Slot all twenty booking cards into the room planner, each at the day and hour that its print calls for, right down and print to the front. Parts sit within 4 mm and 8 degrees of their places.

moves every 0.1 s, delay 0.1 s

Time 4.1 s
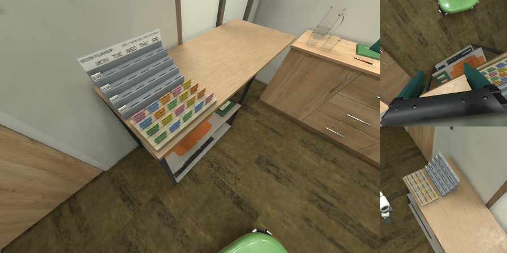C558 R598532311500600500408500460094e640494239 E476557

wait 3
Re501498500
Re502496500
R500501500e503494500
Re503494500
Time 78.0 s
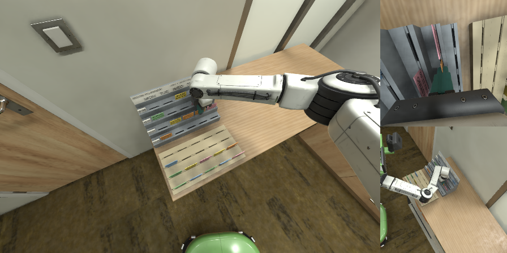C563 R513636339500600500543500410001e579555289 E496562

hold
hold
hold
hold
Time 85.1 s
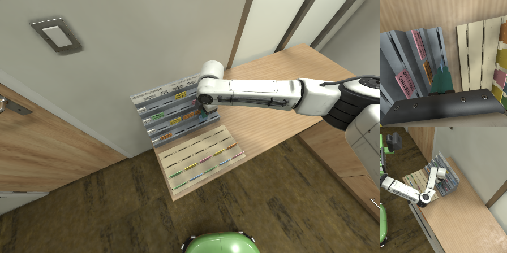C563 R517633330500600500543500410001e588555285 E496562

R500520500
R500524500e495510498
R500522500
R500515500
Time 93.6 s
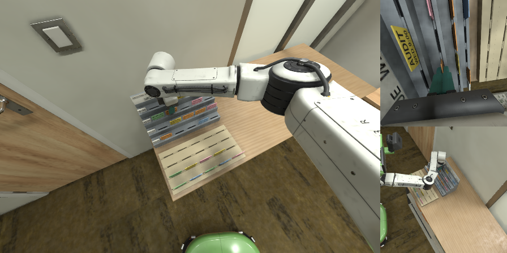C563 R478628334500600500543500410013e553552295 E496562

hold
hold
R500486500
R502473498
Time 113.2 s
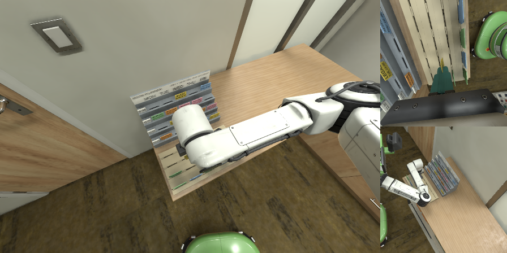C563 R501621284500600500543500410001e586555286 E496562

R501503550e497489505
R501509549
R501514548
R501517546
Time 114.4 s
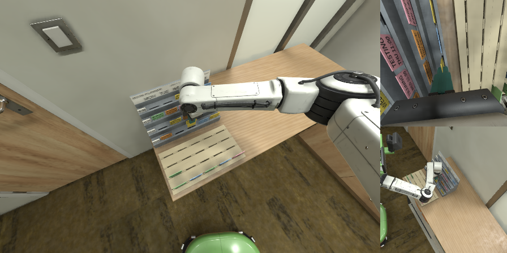C563 R502633323500600500543500410001e579555289 E496562

hold
R500506500
R500513500
R501520499
R501524499
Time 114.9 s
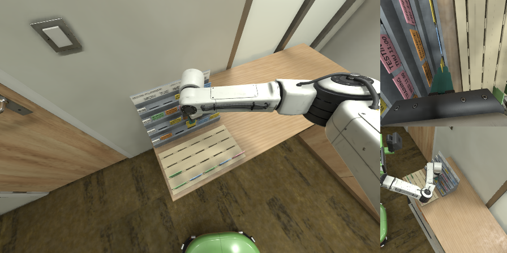C563 R502636323500600500543500410001e578558289 E496562

R500521500
R500515500
R500508500
R500504500500500500515
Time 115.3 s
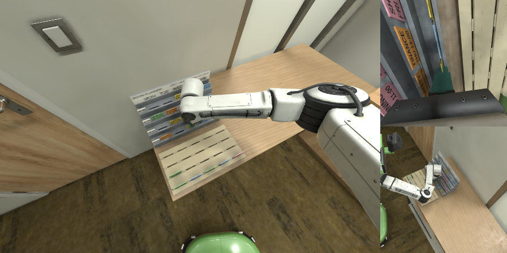C563 R502644323500600500543500410001e577562288 E496562

hold
hold
hold
hold
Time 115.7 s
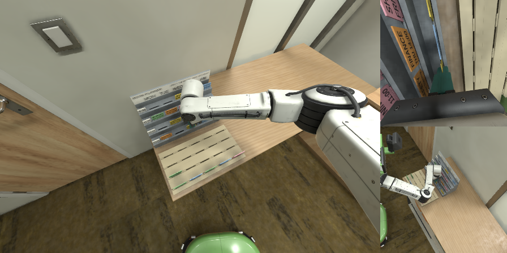C563 R502645323500600500543499410006e577562288 E496562

hold
hold
hold
R500486500
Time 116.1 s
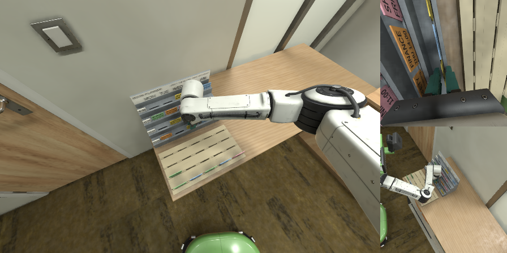C563 R502645323500600500543500410016e576562288 E496562

R499472497e506484504
R496466486e508482504
R492470471e508487502
R488479460e505495500
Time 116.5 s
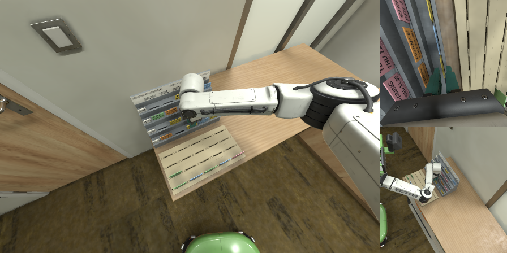C563 R501634319500600500543500410016e580556289 E496562

R486489454500500500500e500502499
R485497451e496507499
R485501451
R485504451
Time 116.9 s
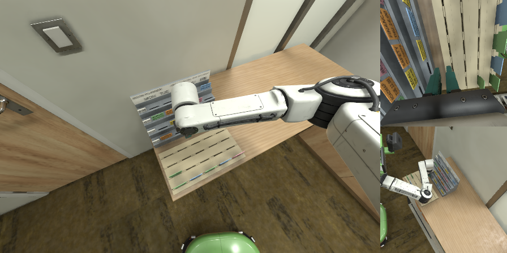C563 R495630299500600500543500410016e578558288 E496562

R485505451
R486507451
R486508453
R487510456e481516497
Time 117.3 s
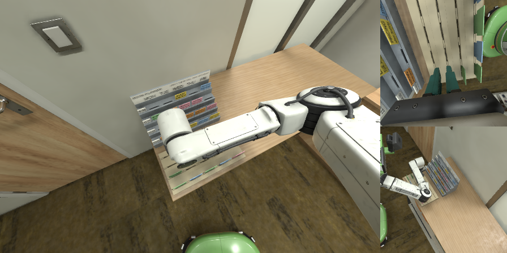C563 R489632281500600500543500410016e574564288 E496562

R488511461e482515497
R493511475e488512497
R497510487
R499505496
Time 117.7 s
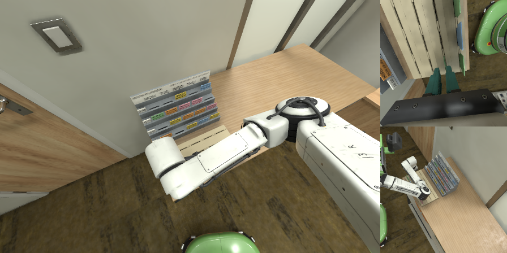C563 R484637265500600500543500410016e567571286 E496562

hold
hold
R500508500
R500516500
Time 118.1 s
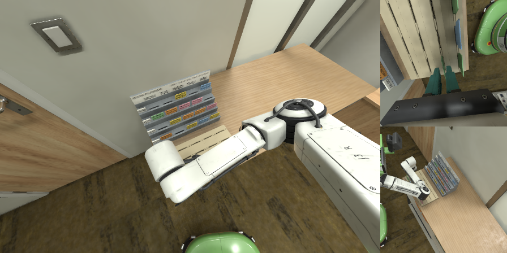C563 R484638265500600500543500410016e567571286 E496562

R500517500
R500512500
R500506500
hold
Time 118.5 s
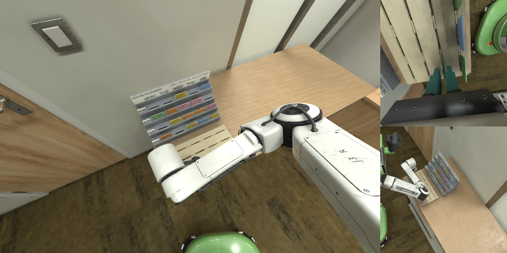C563 R484645265500600500543500410016e566574284 E496562

hold
R500500500500500500484
hold
hold
hold
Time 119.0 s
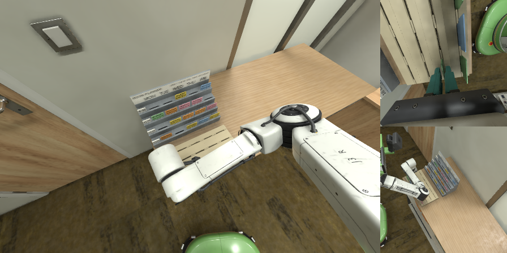C563 R484645265500600500543500410003e567574284 E496562

hold
hold
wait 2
R500483500
R500467501
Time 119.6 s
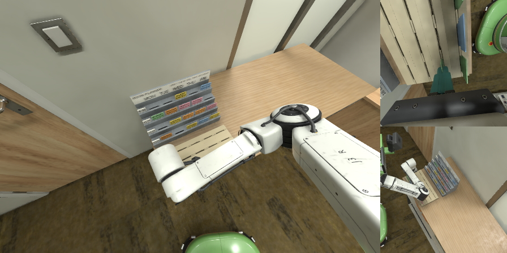C563 R484644265500600500543500410001e567573285 E496562

R499456507
R498454514e500474513
R497456524e500470513
R495460534
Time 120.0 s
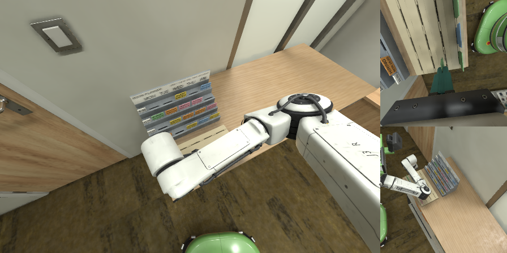C563 R483626269500600500543500410001e567563290 E496562

R494466543
R493473547
R493478551
R493482552
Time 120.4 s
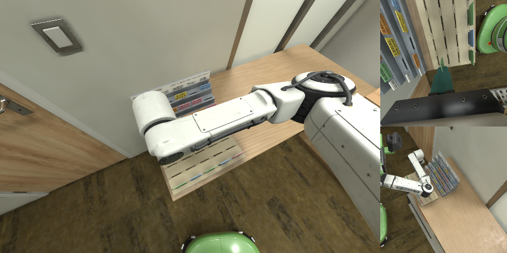C563 R481613287500600500543500410001e567554293 E496562

R492486553e493483506
R492489554e488484506
R492491555e486486505
R492493554e483489504
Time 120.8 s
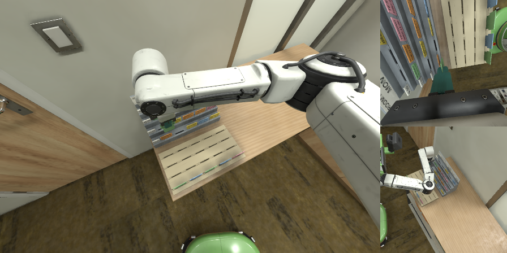C563 R478607310500600499543499410001e562547296 E496562

R492495555e478491504
R492497554e476491503
R493500548
R495502540
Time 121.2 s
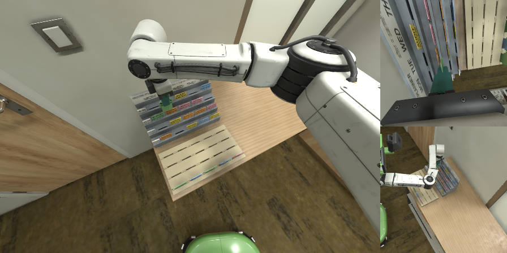C563 R475605333500600499543499410001e551543297 E496562

R497505525
R498506512
hold
R500502501
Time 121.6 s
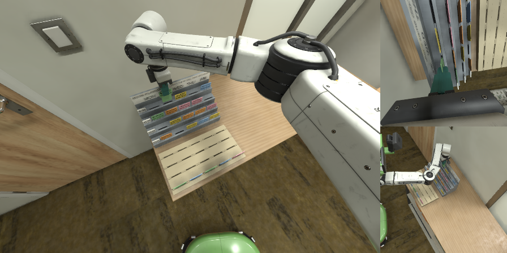C563 R474607342500600499543499410001e546543297 E496562

hold
hold
R500505499
R500512499
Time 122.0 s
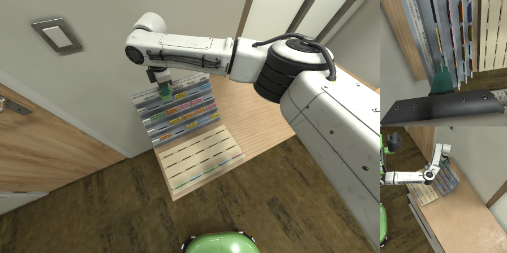C563 R474608343500600500543500410001e546544297 E496562

R500520499
R500524499
R500521499
R500515500e499506498
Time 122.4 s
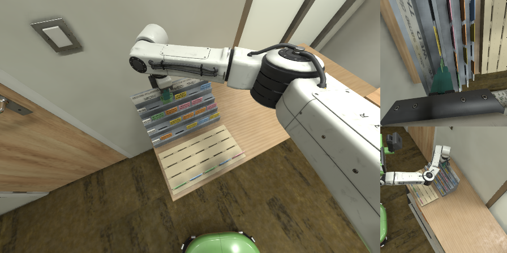C563 R474615342500600500543500410001e546548296 E496562

R500508500e500501499
R500504500500500500515
hold
hold
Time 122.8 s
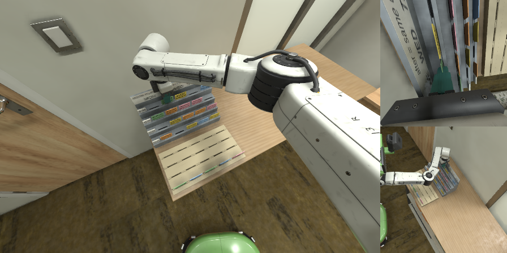C563 R474619343500600500543500410001e545550296 E496562

hold
hold
hold
hold
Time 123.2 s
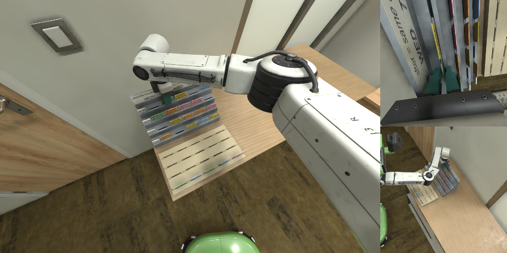C563 R474620343500600500543500410016e545550296 E496562

hold
R500486500
R502472498
R512465492
